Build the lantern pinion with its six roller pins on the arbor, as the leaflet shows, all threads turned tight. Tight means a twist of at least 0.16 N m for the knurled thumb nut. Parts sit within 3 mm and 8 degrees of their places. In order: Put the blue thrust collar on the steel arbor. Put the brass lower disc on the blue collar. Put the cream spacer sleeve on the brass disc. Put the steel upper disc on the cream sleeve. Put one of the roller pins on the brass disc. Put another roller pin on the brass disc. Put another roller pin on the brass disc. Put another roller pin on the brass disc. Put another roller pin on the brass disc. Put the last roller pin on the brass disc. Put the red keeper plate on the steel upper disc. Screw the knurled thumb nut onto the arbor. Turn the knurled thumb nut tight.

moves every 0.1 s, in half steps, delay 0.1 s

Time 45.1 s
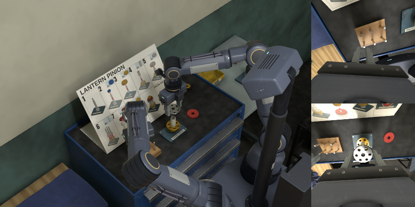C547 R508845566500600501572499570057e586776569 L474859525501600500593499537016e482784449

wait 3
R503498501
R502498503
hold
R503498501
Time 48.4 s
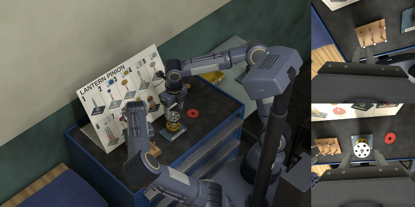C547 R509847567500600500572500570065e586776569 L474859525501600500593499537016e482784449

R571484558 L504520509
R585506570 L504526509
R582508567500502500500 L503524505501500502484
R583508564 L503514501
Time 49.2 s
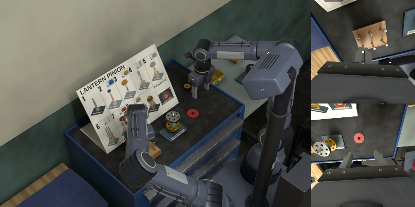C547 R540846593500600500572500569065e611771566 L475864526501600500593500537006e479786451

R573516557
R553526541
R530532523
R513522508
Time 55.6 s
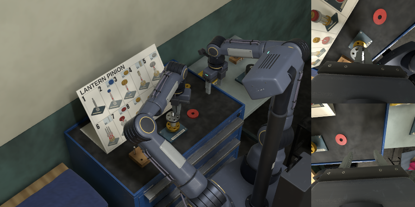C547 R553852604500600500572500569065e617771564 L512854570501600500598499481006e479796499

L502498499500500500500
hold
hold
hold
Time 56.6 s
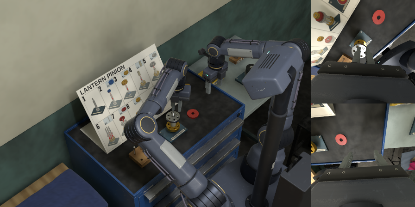C547 R553852604500600500572500569065e617771564 L511848570501600500598500481015e479796499

L438488448500480500500
L428514438500476500500e472492427
L420528433500474500500e470496421
L422530435500474500500e479496423
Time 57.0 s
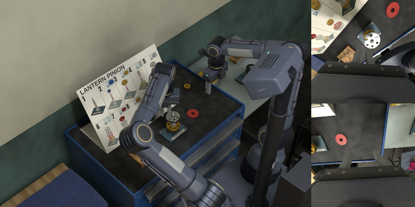C547 R553852604500600500572500569065e617771564 L498847559501600500600499496015e476792486

L425532437498474501500e485496428
L432534443498474501500e490498436
L453536460500478500500e492502460
L474538476500484500500
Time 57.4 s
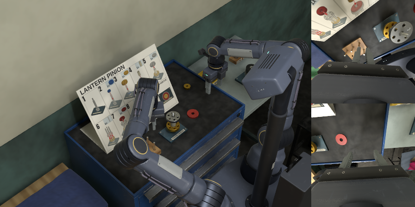C547 R553852604500600500572500569065e617771564 L483854547500600500599500514015e472791471

L490526490500492500500
hold
hold
hold
hold
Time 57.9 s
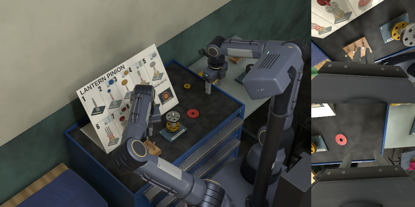C547 R553852604500600500572500569065e617771564 L481859546501600500598499519015e472792468

hold
L503498501
hold
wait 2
L502510499
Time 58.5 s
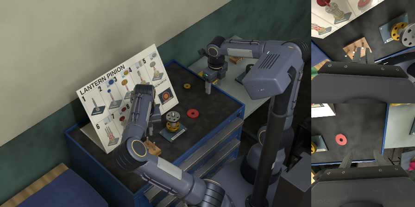C547 R553852604500600500572500569065e617771564 L481859546501600500598499519015e472792468

L502522499
L500528500
L500526500
L502516499
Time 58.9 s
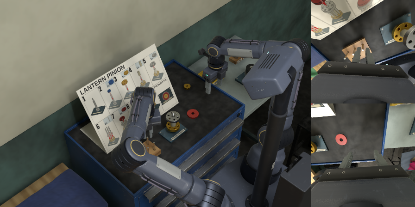C547 R553852604500600500572500569065e617771564 L481863546501600500598499519015e471793469

hold
hold
L501498497500500500485
hold
hold
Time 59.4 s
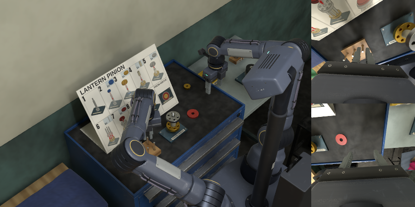C547 R553852604500600500572500569065e617771564 L481864546501600500598499519015e470794469

hold
hold
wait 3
L502480499
L502458499500498500500
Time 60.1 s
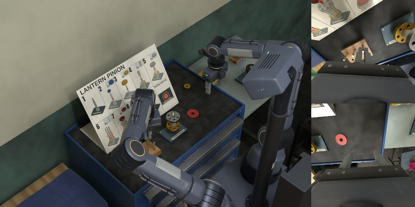C547 R553852604500600500572500569065e617771564 L481864546501600500598499519006e470794469

L502436499501492502500e514484495
L503426501500488500500
L511416509500482500500
L525416522500478500500
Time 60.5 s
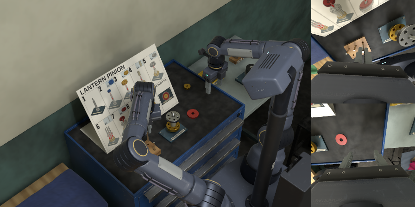C547 R553852604500600500572500569065e617771564 L481853546500600500597500523006e473790468

L547432543498476501500
L564454558498476501500e518498572
L572470567500478500500e518504580
L572472567502478499500e525504580
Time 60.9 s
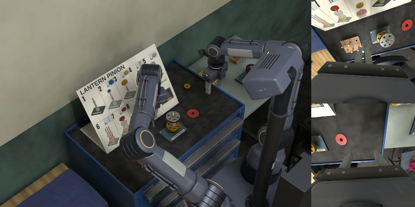C547 R553852604500600500572500569065e617771564 L490839554500600499592500539006e478787478

L571474565502478499500e531506581
L565482560500480500500e534508574
L544506540501486502500e519508550
L524526520
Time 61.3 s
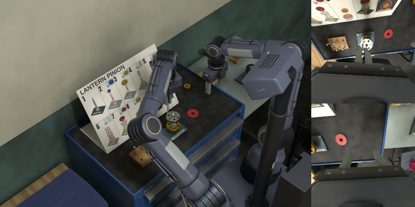C547 R553852604500600500572500569065e617771564 L504834568501600499585500553006e484788494

L508522504
L502508499
hold
hold
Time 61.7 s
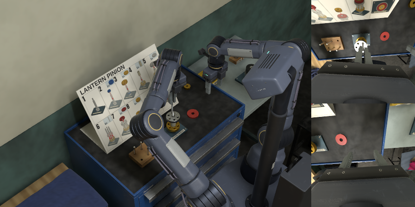C547 R553852604500600500572500569065e617771564 L507838571500600500583500555006e485789497

hold
hold
L499498496
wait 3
L501504497
L499510498
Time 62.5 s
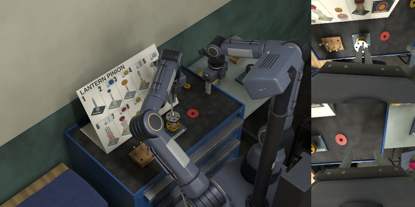C547 R553852604500600500572500569065e617771564 L507838571500600500584500555006e484789496

L499512498
L501510497
L501506497
hold
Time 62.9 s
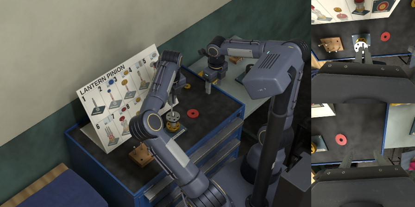C547 R553852604500600500572500569065e617771564 L506840571500600500584500555006e484790496

hold
hold
L501518497
L501538497
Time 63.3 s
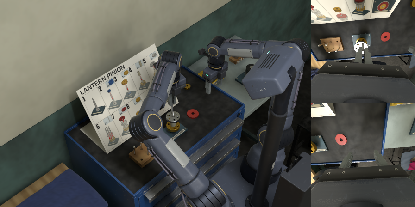C547 R553852604500600500572500569065e617771564 L506841571500600500584500555006e484790496

L499552496
L501550497
L501538497
L501526497
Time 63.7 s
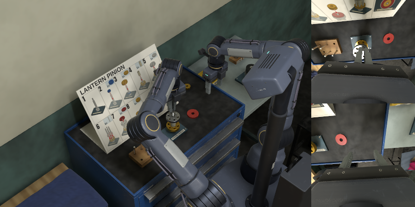C547 R553852604500600500572500569065e617771564 L506851571500600500584500555006e482791497

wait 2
L501498497
hold
L501498497500500500510
L501498497500500500509
hold
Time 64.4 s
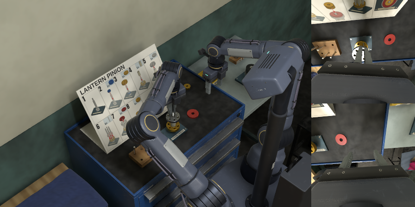C547 R553852604500600500572500569065e617771564 L506854571500600500584500555006e481792497

hold
hold
hold
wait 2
L501478497e498502501
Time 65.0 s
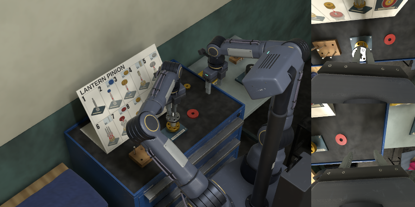C547 R553852604500600500572500569065e617771564 L506854571500600500584500555015e481792497

L498458494
L490450478
L479460456
L465486432
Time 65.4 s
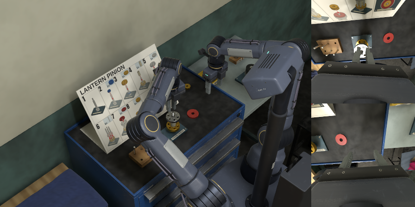C547 R553852604500600500572500569065e617771564 L505847570500600500584500555015e482791495

L457512416
L452528409e483486408
L455530412e488490411
L456532414
